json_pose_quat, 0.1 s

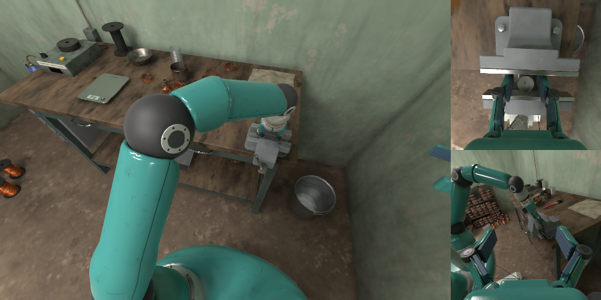R 420 -321 307, 35 93 -7, 91 -36 -19, 96. L 573 -15 114, 32 0 -95, 0 -100 0, 42. Camera 131 19 618, 56 15 -81, 26 -97 0
{"right": {"position": [0.420, -0.321, 0.307], "rotation": [0.441, -0.639, -0.356, -0.520], "gripper": 0.096}, "left": {"position": [0.573, -0.015, 0.114], "rotation": [0.001, 0.986, 0.001, 0.164], "gripper": 0.042}}

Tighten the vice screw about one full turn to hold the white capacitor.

{"left": {"position": [0.570, -0.015, 0.126], "rotation": [0.001, 0.983, 0.001, 0.182]}}
